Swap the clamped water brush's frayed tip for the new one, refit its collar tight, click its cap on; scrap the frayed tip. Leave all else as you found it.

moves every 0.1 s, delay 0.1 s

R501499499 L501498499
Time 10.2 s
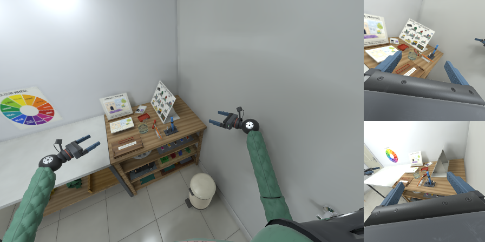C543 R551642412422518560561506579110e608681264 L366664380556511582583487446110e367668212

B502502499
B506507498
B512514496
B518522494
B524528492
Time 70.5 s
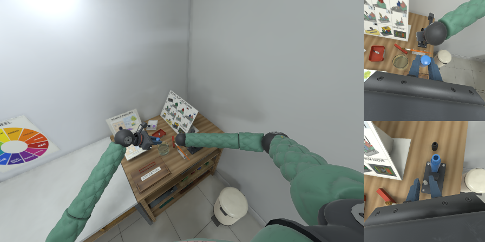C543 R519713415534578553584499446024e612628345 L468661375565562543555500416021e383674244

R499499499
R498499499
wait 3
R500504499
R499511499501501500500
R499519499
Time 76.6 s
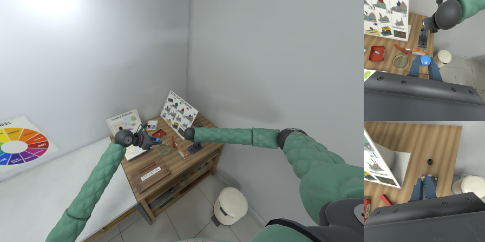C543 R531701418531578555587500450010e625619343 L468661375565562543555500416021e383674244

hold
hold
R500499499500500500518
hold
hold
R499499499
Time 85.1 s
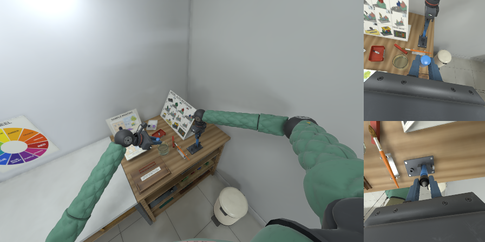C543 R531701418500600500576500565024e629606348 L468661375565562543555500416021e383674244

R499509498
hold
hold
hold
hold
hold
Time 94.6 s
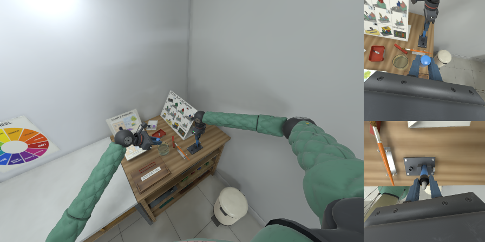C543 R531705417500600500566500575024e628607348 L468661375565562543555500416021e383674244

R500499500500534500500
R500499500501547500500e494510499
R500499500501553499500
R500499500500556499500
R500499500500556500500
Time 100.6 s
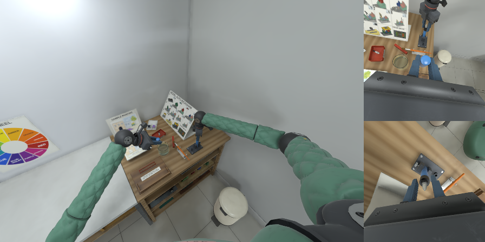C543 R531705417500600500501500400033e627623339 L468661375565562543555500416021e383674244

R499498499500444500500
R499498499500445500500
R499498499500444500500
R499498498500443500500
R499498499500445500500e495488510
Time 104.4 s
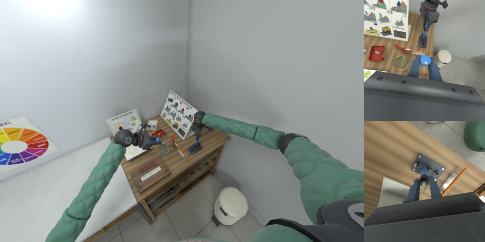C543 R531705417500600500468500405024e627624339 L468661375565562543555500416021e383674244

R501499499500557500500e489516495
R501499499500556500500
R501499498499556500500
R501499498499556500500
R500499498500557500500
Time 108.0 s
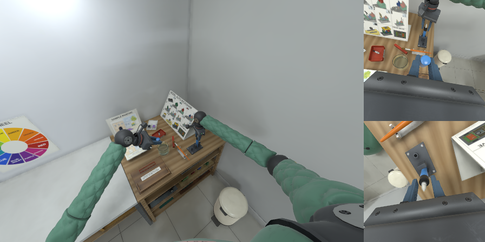C543 R531705418500600500453500588033e618646326 L468661375565562543555500416021e383674244

R499498499500447500500e505480516
R500497499499446500500
R499497499499446500500
R499498498500446500500
R499498499500446501500
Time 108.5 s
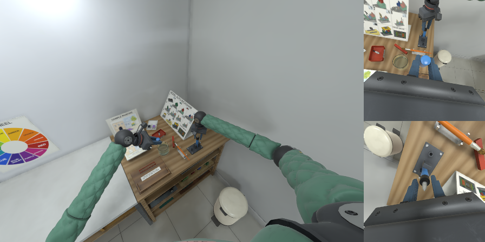C543 R531705417501600500401501513033e623636332 L468661375565562543555500416021e383674244

R499498499500446500500e500483514
R500498499500447500500
R499498499500446500500
R499498499500449500500
R499498499500466500500
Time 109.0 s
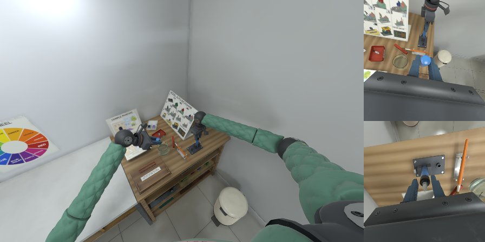C543 R531706417500600500432500426033e626627337 L468661375565562543555500416021e383674244

R500498499500484500500
R500499498500495500500
hold
R499498499
R499498499500501500485
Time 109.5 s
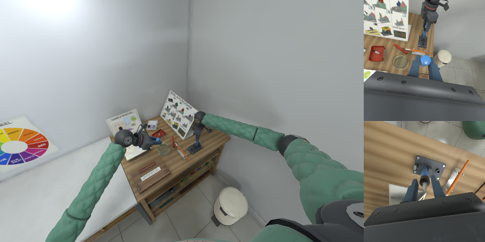C543 R531706417500600500459500409033e627625338 L468661375565562543555500416021e383674244

hold
hold
hold
hold
hold
R500498499500503500491
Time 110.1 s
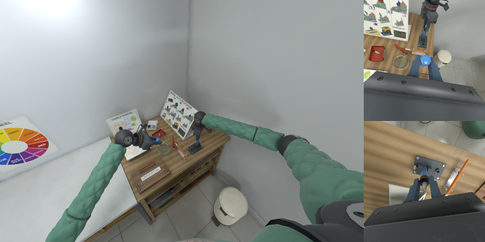C543 R531706417500600500459500409024e627625338 L468661375565562543555500416021e383674244

R500498499500516500500
R500498499500533500500e492509499
R500498499500546500500
R500498499500552500500
R500498499500554500500
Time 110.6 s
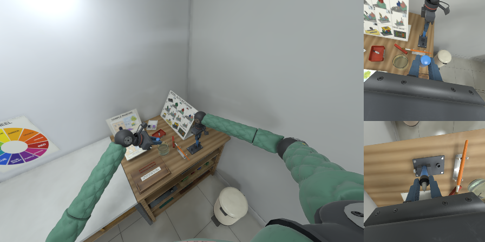C543 R531706417500600500421500439024e626628336 L468661375565562543555500416021e383674244

R500498499500554500500e488517495
R500498500500553500500
R500498500500554500500
R500498500500554500500
R500498500500555500500e485518493
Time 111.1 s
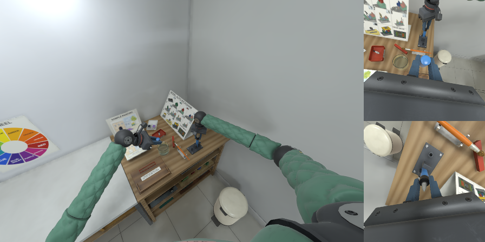C543 R531705417500600500404500529024e623637331 L468661375565562543555500416021e383674244

R500498499500555500500
R500498499500553500500
R500498499500546500500
R501498499500540500500
R501498499500530499500
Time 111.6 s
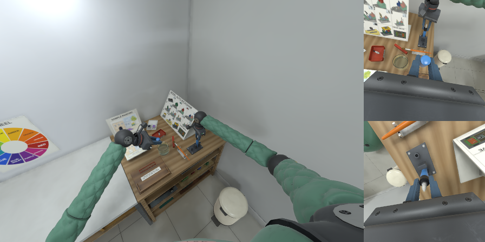C543 R531706417500600500463500593024e618646325 L468661375565562543555500416021e383674244

R501498499500521499500e490505501
R501498499500511500500
hold
hold
R501498499500512499500
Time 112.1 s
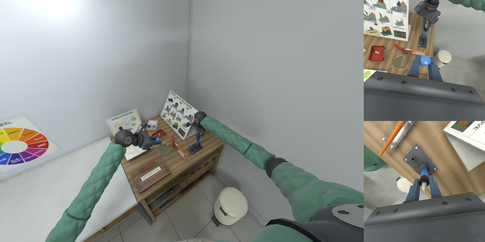C543 R531706417499600500488500599024e616650323 L468661375565562543555500416021e383674244

R501498499500524499500
R500498499500525499500
R501498499500520500500
R501498499500511500500
hold
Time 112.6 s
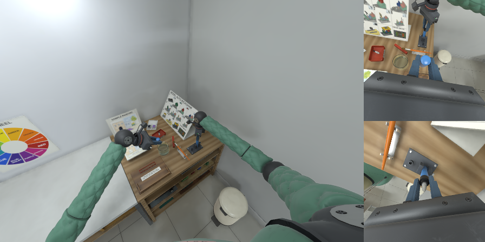C543 R531706417499600500522500598024e613654320 L468661375565562543555500416021e383674244

hold
R501498499500512499500
R501498499500524499500e487507499
R500498499500525500500
R500498499500519500500
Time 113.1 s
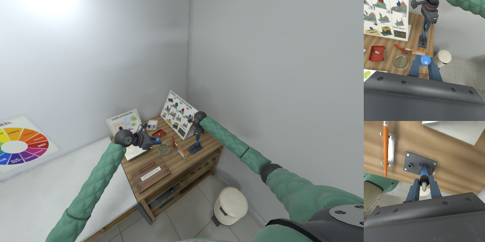C543 R531706417500600500543500590024e611656319 L468661375565562543555500416021e383674244

R501498499500511500500
hold
hold
R500498499500500500500
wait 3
R500498499500500500500 L500498499
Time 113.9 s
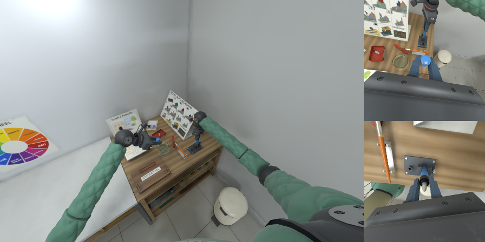C543 R531706418500600500556500583024e609658317 L468661375565562543555500416021e383674244

hold
hold
hold
R500498499500500500510
R500498499500500500509
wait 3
R499498499500488500500
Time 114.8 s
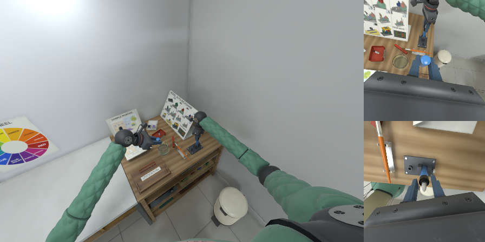C543 R531706418500600500556500583033e609658317 L468661375565562543555500416021e383674245

R499498499500472500500
R500498499500458500500
R500499499500451500500e513479518
R500498499500448500500
R500498499500447500500
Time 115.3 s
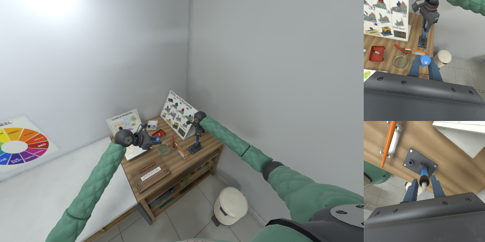C543 R531706418500600500507500600033e614652322 L468661375565562543555500416021e383674244

R500498498500446500500
R500498498500447500500e507479517
R500497499499447500500
R499498499499447500500
R499499499500447500500
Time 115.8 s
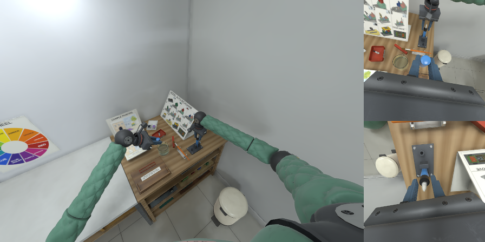C543 R531706418501600500423500563033e621641329 L468661375565562543555500416021e383674244

R499498499500447501500
R500498499500447500500e503482515
R499497499500446500500
R499497499500446500500
R500498499500447500500
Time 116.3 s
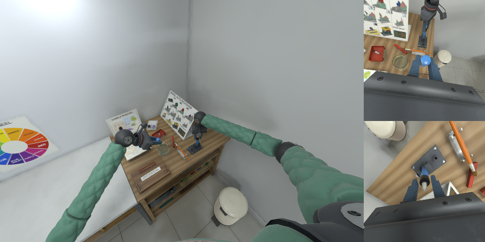C543 R531706418500600500403500474033e625632334 L468661375565562543555500416021e383674244

R500498498500458500500
R499498499500478500500
R499498499500492500500
hold
hold
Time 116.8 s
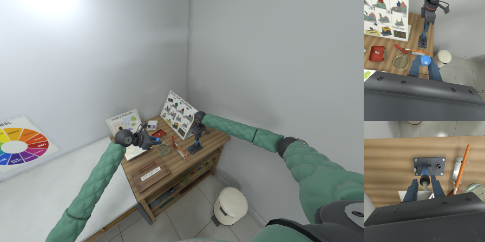C543 R531705418500600500434500425033e626627337 L468661375565562543555500416021e383674244

R499499498500500500485
hold
hold
hold
hold
hold
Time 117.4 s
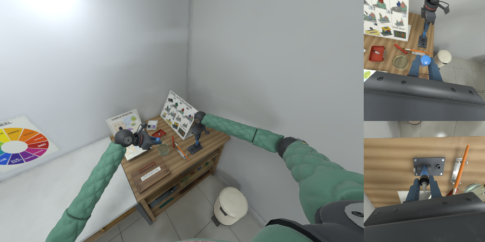C543 R531706417500600500434500425024e626628337 L468661375565562543555500416021e383674244

R500498499500513500490
R500498499500525500500
R500498499500526500500e492507500
R500498499500519500500
R500498499500511500500
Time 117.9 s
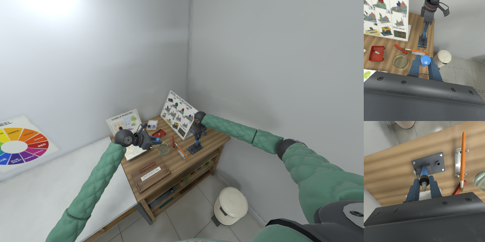C543 R531706417500600500416500446024e626630335 L468661375565562543555500416021e383674244

hold
hold
R500498499500512500500
R500498499500524500500
R500498499500526500500
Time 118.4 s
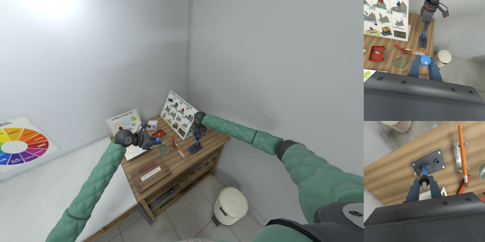C543 R531706417500600500408500462024e626631335 L468661375565562543555500416021e383674244

R500498499500520500500
R500498499500511500500
hold
hold
R500498499500512500500
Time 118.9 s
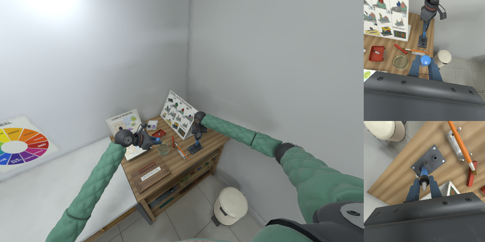C543 R531706417500600500401500485024e625634333 L468661375565562543555500416021e383674244

R500498499500524500500
R500498499500526500500e491507500
R500498499500519500500
R500498499500511500500
hold
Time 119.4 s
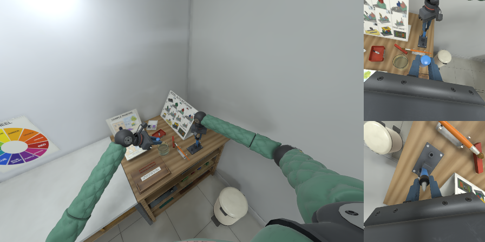C543 R531706417500600500402500518024e624636332 L468661375565562543555500416021e383674244

hold
R500498499500512500500
R500498499500524500500
R500498499500525500500
R500498499500519500500
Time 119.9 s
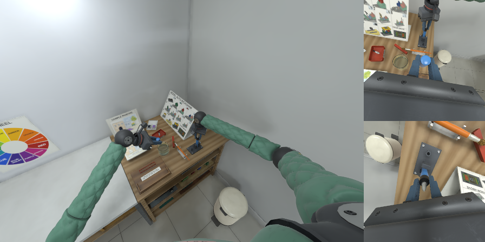C543 R531706417500600500409500541024e623638331 L468661375565562543555500416021e383674244

R500498499500511500500
hold
hold
R500498499500501500516 L505499502
R500497499 L511499507
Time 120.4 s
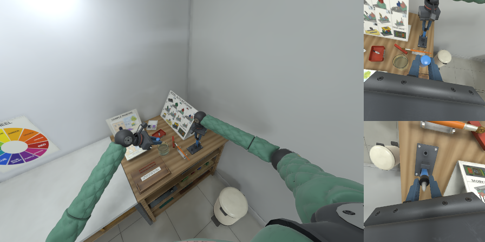C543 R531706417500600500415500552024e622640329 L468661375565562543555500416021e383674244

R500491499 L522499514499500501500
R499483499 L531499519
R499469500 L540499524499500502500
R501459499501498501520e506487509 L543500527499500502500
R505456495505494504500e519484501 L545500529499500502500
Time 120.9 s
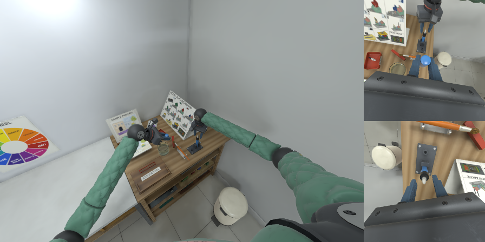C543 R531697418500600500415500552051e622639330 L482661385564564542555500416021e392675255

R511463490509490507500 L544501528499500502500
R517473486512487508500 L545502527499500503500e536493541
R520484485513486508500 L544505526499500503500e535491539
R521493484513486508500 L544507528499500503500e537490538
R520498485513487508500 L542510528498500502500e538489535
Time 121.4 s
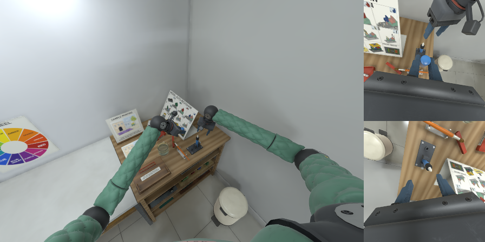C543 R538683413486598516407481533060e640631322 L505664400562568540554500416021e410674275

R521500485514487507500 L542514528498500502500e539489533
R522501485514487506500 L540519526499500503500e538489529
R522503483513489505500 L537525524e536490524
R522503483512490505500 L533531521499500502500e534491520
R518502485510493504500 L524535515e527494513
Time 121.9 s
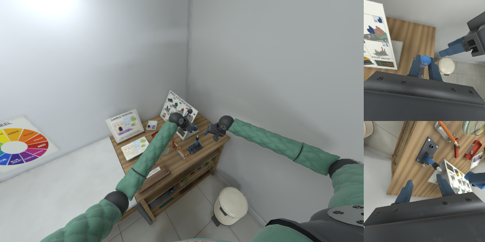C543 R549685405470589534406466506060e659623306 L526675414559572538554500416021e427669289

R512502490507495502500 L514535508499499501500e519497507
R505501494 L505531503
L499520501500500501500
R499498498 L498509499
hold
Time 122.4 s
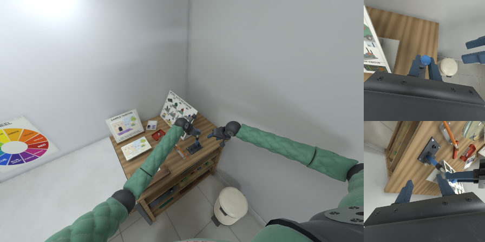C543 R553686402465585539407463497060e666618298 L531689419557573537554500416021e434669291

L500498498
hold
hold
hold
hold
hold
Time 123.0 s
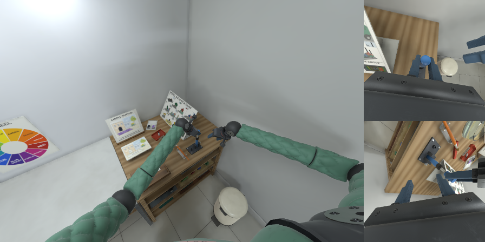C543 R553686402465585539407463497060e666618298 L531689418557573537554500416021e434669291

hold
R499499499 L498498499
hold
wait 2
L500504498
L500511498
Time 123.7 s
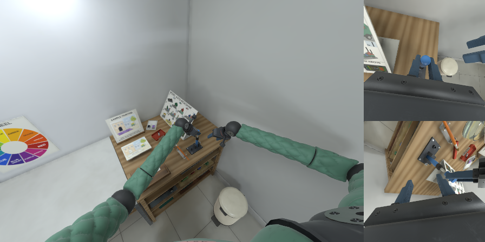C543 R553686402465585539407463497060e666618298 L531689418557573537554500416021e434669291

L499516498
R499498498 L499515499
L499512499
L500507499
L499503499
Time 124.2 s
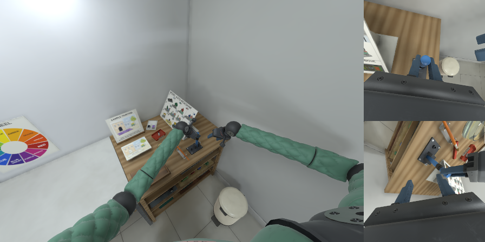C543 R553686402465585539407463497060e666618298 L531697418557573537554500416021e435670289

hold
hold
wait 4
L499501498
L499504499
L499506499
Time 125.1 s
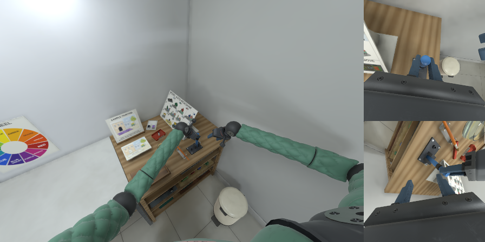C543 R553686402465585539407463497060e666618298 L531698418557573537554500416021e435670289

L500505499e503497505
L499507498e502497505
L499509499
R499499500 L499509499
hold
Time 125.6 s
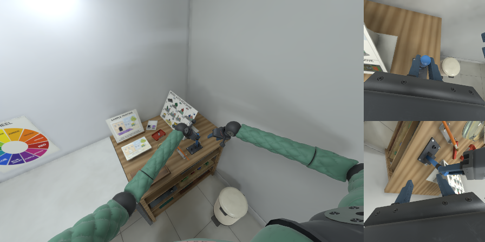C543 R554686403465585539407463497060e666618299 L531699419558573537554500416021e435670290

hold
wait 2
L499503499
L499499499
L499497499
L499496499
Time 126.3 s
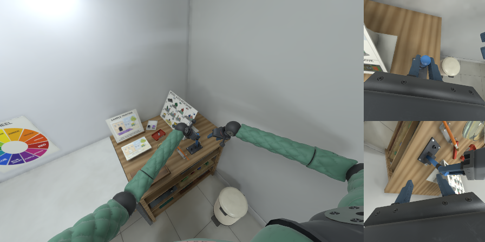C543 R553686403465585539407463497060e666618299 L531699419557573537554500416021e435670290

hold
hold
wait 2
L499497499
L499497499500500500529
L499498499
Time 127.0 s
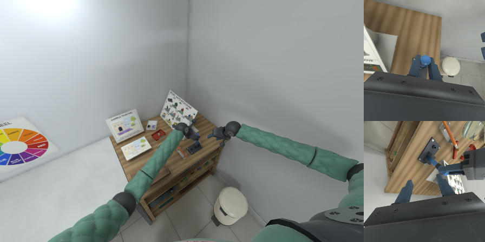C543 R553686402465585539407463497060e666618298 L531699418557573537554500416021e435670289

hold
hold
L499498499
L499493499
L499485498501500500510
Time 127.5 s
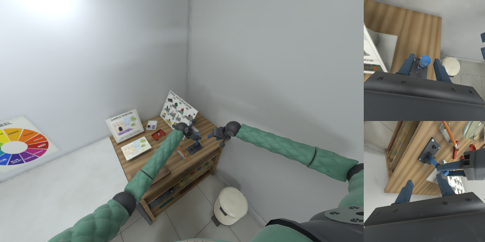C543 R553686402465585539407463497060e666618298 L531699418557573537554500416050e435670289

L496475496
L491467493e492495506
L480464487e483497502
L470467481e476501496
L466477478e475504490
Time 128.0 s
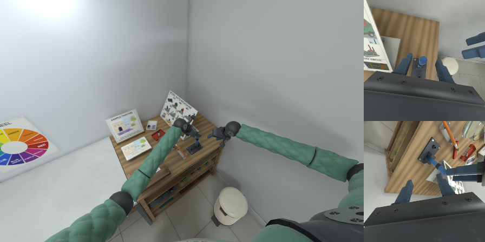C543 R553686402465585539407463497060e666618298 L527687416557573537554501416060e430670288

L468486479e478504489
L476494484e484502491
L484497489e490501496
L493498494
hold
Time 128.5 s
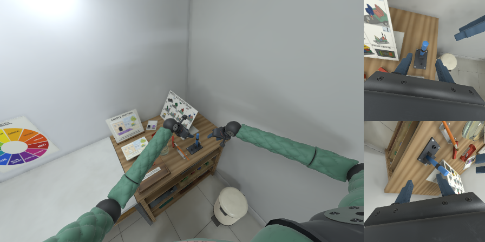C543 R554686402465585539407463497060e667618299 L514680407557573537554501416060e419672282

L499498499
hold
hold
hold
hold
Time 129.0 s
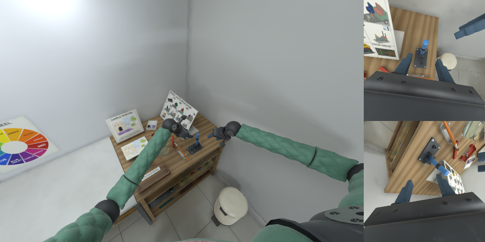C543 R553686402465585539407463497060e666618298 L513680407557573537554500416060e418672281

hold
hold
hold
hold
hold
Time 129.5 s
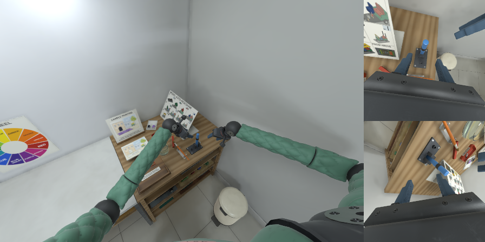C543 R554686402465585539407463497060e666618298 L513680407557573537554500416060e418672281

hold
hold
hold
hold
hold
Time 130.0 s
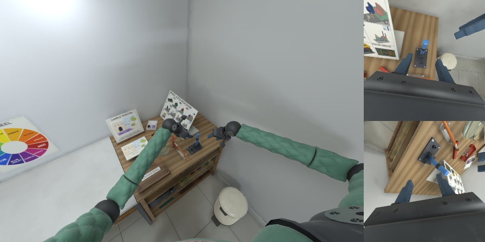C543 R554686402465585539407463497060e666618298 L513680407557573537554500416060e418672281

done
